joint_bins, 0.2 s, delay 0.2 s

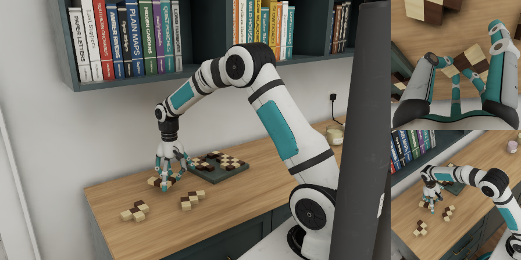R joints 1 31 91 0 58 -19, 639 -13 55, 0 0 -100, 96 29 0, 29, tips 0 -22 146, 90 -29 144, 13 19 146, -13 18 146, -96 -31 142. Torso joints 616. Base. Camera -170 560 564, 72 -62 -32, -66 -75 -4

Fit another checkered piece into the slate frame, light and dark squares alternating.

149 125 133 130 128 124 23 128 128 128 128 128 128 128 128 128 128 128 128 131 129 129 128 128 128 128
